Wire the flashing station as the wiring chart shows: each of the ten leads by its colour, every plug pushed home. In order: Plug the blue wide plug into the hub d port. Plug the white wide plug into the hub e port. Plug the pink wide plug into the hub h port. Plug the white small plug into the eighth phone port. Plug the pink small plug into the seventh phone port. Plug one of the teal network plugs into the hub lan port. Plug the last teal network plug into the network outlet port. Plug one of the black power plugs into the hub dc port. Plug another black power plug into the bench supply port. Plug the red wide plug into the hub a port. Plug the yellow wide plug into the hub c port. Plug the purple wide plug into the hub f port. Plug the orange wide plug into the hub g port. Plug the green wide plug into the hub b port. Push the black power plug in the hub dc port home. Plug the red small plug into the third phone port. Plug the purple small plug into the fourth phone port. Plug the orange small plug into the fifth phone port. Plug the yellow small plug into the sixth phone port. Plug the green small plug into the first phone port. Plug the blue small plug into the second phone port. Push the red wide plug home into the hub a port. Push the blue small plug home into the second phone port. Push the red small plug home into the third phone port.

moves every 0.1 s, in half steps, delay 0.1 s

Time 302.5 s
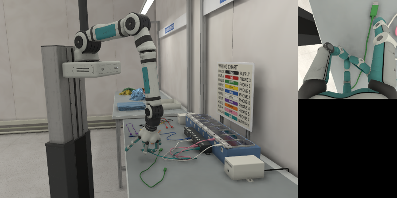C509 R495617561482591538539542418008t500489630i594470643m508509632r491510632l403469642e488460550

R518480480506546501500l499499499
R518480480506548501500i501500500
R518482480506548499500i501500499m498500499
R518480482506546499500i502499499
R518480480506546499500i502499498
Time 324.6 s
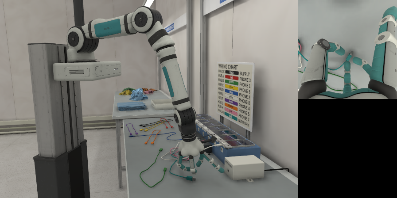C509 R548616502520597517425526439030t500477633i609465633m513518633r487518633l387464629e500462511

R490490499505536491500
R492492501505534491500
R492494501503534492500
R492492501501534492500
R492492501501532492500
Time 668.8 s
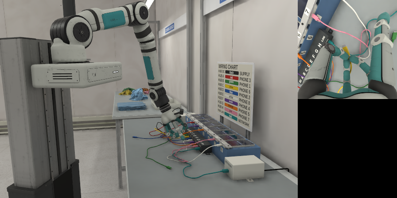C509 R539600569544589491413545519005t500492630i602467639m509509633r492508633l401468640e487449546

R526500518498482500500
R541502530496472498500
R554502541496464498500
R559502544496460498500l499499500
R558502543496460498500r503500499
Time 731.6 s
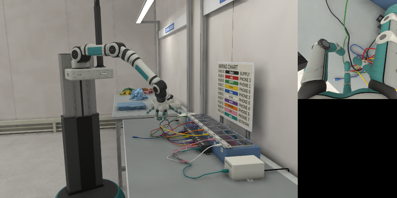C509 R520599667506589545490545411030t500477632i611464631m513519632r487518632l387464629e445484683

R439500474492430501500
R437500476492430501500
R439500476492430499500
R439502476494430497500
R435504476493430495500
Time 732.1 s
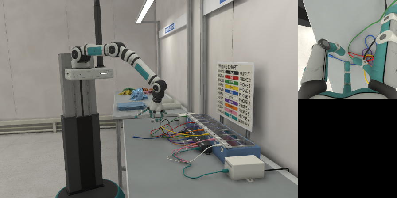C509 R502600659480592533549539422030t500477632i611464631m513519632r487518632l387464629e445483683

R435510474493434495500
R433528472494446497500
R433548472496458498500
R446550477498474498500
R460540486498486498500
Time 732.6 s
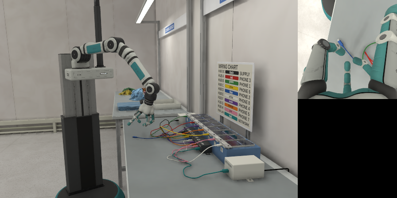C509 R484607651470594515585533459030t500477632i611464631m513519632r487518632l387464629e443476681

R479520494
R492506499500498500500
R498498500
hold
R496500502
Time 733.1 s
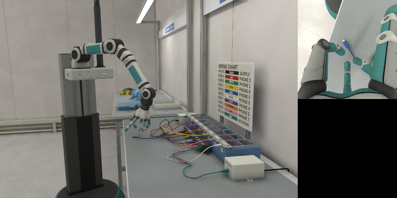C509 R479613648470595512588533464030t500477632i611464631m513519632r487518632l387464629e442478680

R488514505500502500500
R481530508
R477538508500502500500
R477538508
R482532506500502498500
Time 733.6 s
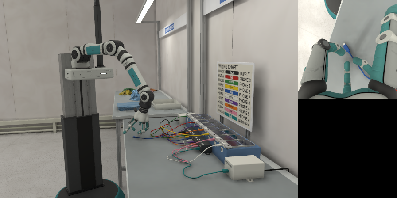C509 R476619650470594513587533463030t500477632i611464631m513519632r487518632l387464629e442481679

R492524503
R496520500
R498518500
R498510500
hold
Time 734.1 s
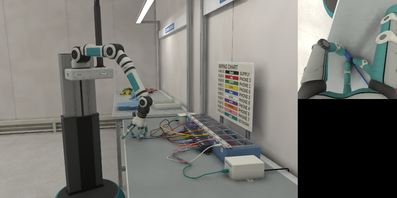C509 R475627650471595513587532462029t500477632i611464631m513518632r487517632l387464629e442487679

R496502502500500502500m500501501r500502501
hold
Rr500503501
Rt500501500m499500501r501501501
Rt500505500m497497501r503497501
Rt500508500m495494501r505495501
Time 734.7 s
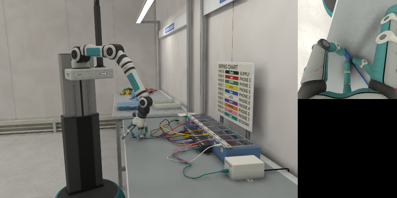C509 R475627650471595513587532462027t500479632i611464631m513517632r487516632l387464629e442487679

Rt500511500m493492500r507492500
Rt500501499i501500499m498499499r502499499l501500501
Rt500503498i498501502m497497498r503497498l504501504
Rt500502498i495502504m498498498r503498498l506502505
Ri494502505l506502505
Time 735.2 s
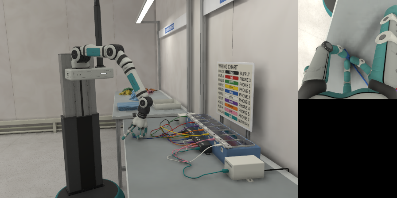C509 R475627650471595513587532462013t500486631i610464632m509512632r491512632l389464631e442487679

R494500503i495502504l506502505
Ri498501502l506502505
Rr502498498l506502504
R494502503i501499499l506502504
Rl506502504
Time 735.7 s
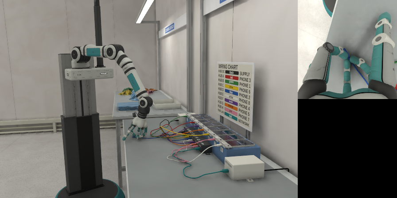C509 R475627650470595513587532462010t500489630i602467638m509510632r491510632l399467638e442487679

R494502503i499500500m497499499l507502504
Ri498500501
Ri497501502
Ri495502503
hold
hold
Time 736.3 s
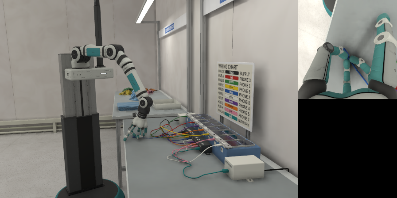C509 R475627650471595513587532462009t500489630i599468640m509510632r491510632l406469643e442487679

Ri497501502
Ri497501502
hold
Ri499500500
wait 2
Ri499500500
Ri499500500
R494496503
R494488503
R499476506500502500500t500501500r503499499
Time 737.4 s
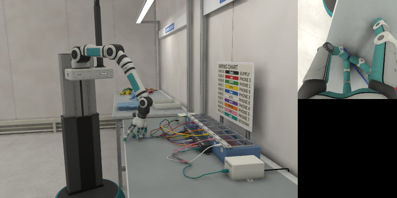C509 R474627650470595513587532462009t500489630i593470643m509510632r491510632l406469643e442487679

R501468510500506502500
R504454518500510504500
R508442523502514504500m497499498
R511434529502516504500
R511434529502516504500
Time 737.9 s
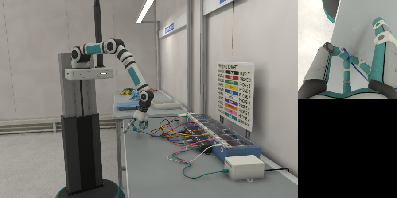C509 R476615655469594516582535455008t500490630i593470643m509510632r491509632l406469643e443478680

R510444523502514504500
R506458518502512502500
R501476510502506502500
hold
hold
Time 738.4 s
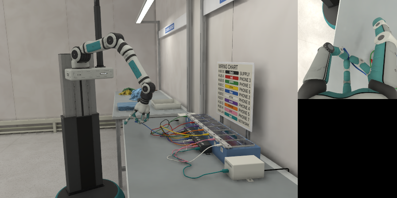C509 R479604660469593521577537448008t500490630i593470643m509510632r491509632l406469643e442468683

hold
hold
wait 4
R502496516500510500500
R507492531500522500500
R510488545500532500500
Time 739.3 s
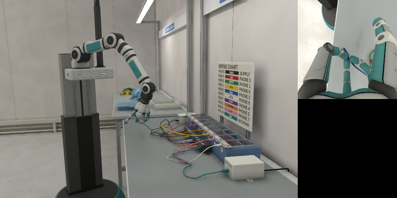C509 R479604662470593523573538444008t500490630i593470643m509510632r491509632l406469643e442468683

R512486557502538500500
R512486561502540500500
R514484561502542500500
R518484561502544500500
R521484554502544500500
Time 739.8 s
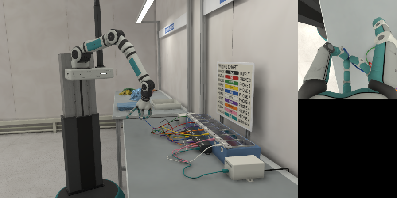C509 R485600680482592534544538419008t500490630i593470643m509510632r491509632l406469643e443460689

R527486548502546500500
R532486539502546500500
R535488533504546500500
R537488529504546500500
R539488528502546498500
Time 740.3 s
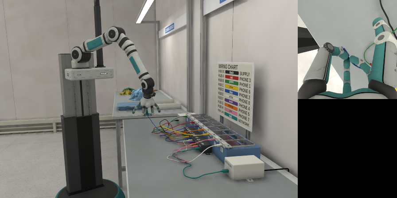C509 R494598690496592540508540409008t500490630i593470643m509510632r491510632l406469643e444457692

R539488530502544498500
R541488526504544500500
R542490520504546498500
R544492514502546498500
R547494505502544498500
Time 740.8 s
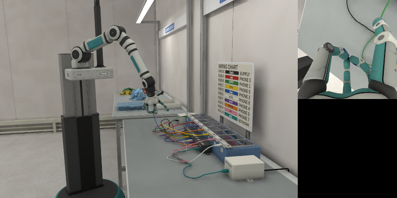C509 R507595696514591540469542415008t500490630i593470643m509510632r491510632l406469643e444455696

R550494497500542498500
R548496493500542498500
R547496491502540498500
R545498492502538498500
R537498492500532498500
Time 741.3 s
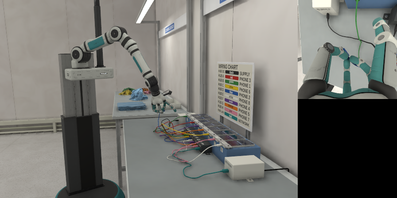C509 R523595694531590531436544437008t500490630i593470643m509510632r491510632l406469643e447457699

R528496495500526498500
R514496499500514498500
hold
hold
hold
R509502493500510500500
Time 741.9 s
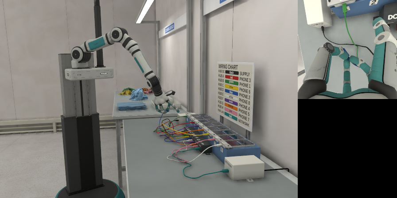C509 R528595694535590527429544445008t500490630i593470643m509510632r491510632l406469643e447458700

R525508484500520500500
R538512474500530498500
R545516467502538498500
R551518463502544498500
R555518462500544498500
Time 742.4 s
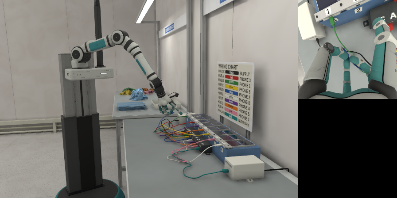C509 R536598688540589519419545462008t500490630i593470643m509510632r491510632l406469643e449463699

R553516467500540498500
R549516471500534496500
R544512482500522496500
R539510492500510498500
R536508496
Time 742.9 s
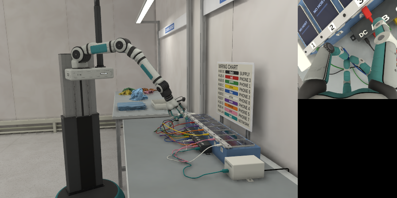C509 R551603679546589506412546492008t500490630i593470643m509510632r491510632l406469643e453477700

R532508499498502500500
R518504500
hold
R496496500500500498500
hold
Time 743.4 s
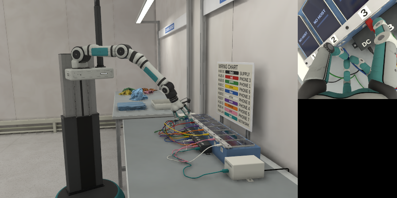C509 R559606678545589504411546493008t500490630i593470643m509510632r491510632l406469643e454486701

hold
Ri501500500
R498498502t500499501i506498497m498499499l495499498
R498498502500500502500t500498502i511497493m498500500r502500500l487496492
R498498502t500497502i513496491m499501500r501501500l485495490
R498496502500502502500t500497502i512496491m499501500l486495489
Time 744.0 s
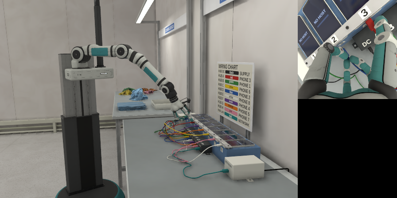C509 R559606678545589504411546493009t500489631i598468640m509510632r491510632l401468640e454486702

R498496500i509497494r501501500l492497493
R500498502i506498496m498501500l495499496
R502502502i504499496
R504502502r502500499l499500499
R504500502
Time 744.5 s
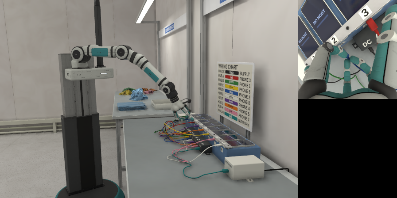C509 R559606678544590504411545494012t500486632i612464630m509511633r491511633l388464630e454488702

R500500502i502499498m498500499
Ri502499498m497500499
hold
Ri504499496r503499498
hold
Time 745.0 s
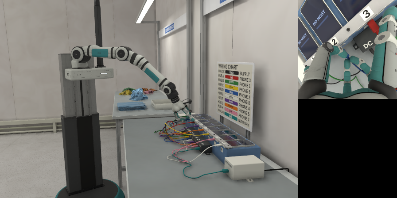C509 R560607678544590504411545494013t500486632i609464633m509511633r491512633l387464629e454490702

hold
R496496502i502499498m497500499
Rr504499498
hold
Ri504499496m496500498
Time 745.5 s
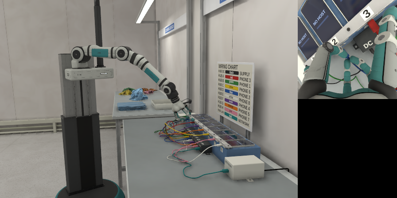C509 R560607679544589504411545494012t500486632i609464633m509511633r491512633l387464629e454489702

hold
Rm496499498
Rr504498497
Rr505498497
R498496500
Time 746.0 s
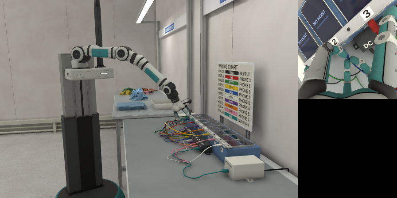C509 R560607679544589504411545494012t500486632i609465632m509511633r491512633l387464629e454489702

R500496500500502500500
R502498500
R502498502500502502500m495499498
R502498502t500501500
Rr505497497
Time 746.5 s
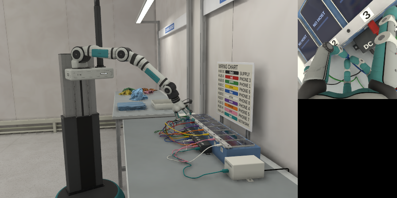C509 R561607678544590503410544495012t500486632i609465632m509511633r491511633l387464629e454491702

Rr506497497
R496496500
R496496500
Rt500499501m495499497r506497496
R498496502
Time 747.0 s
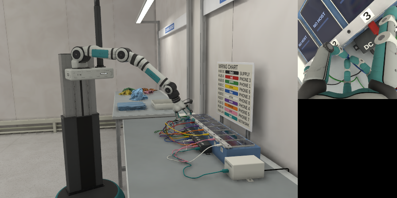C509 R562607678544590503410544495011t500487632i609465632m509511633r492511633l387464629e454492703

R500496502500502498500
R502498502
R502498502m494499497
R502496504r506497495
hold
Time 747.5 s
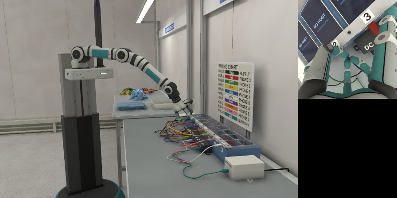C509 R562607678544590503410544496012t500487632i609465632m509511633r492511633l387464629e454493703

hold
Rm494498496
R502496502500498498500t500498502
R502494502500498496500
R502494502500498496500m493497496r506495494
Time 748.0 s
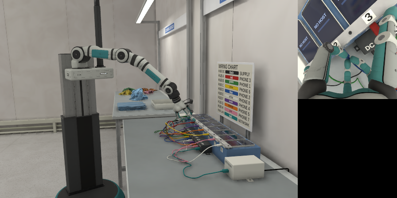C509 R563607679545589503411545495013t500487632i609465632m509512633r492512633l387464629e454493703

R504492502500496496500
R504492502499496494500
R506492503499496494500m493496495r506494494
R506490503499496494500
R506490503499498494500m493495495
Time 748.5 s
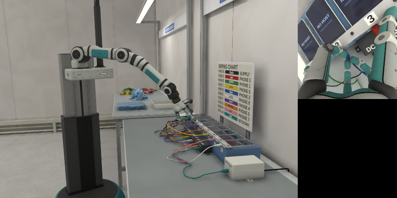C509 R563607679548588505413548492014t500486634i609465632m508513633r491513633l387464629e454492702

R506490503499498494500r507493493
R506492503t500501499m493495495
R506492501m493494494r507493493
Rr507492493
hold
